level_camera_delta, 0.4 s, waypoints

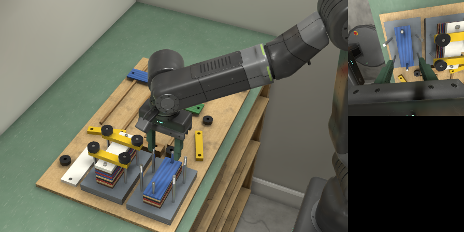R 2 854 840, 0 100 0, -90 0 43, 56. Base. Camera 1008, 2 66 75, 100 -3 0

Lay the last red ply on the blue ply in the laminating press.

R528516624500549500500 B500500500
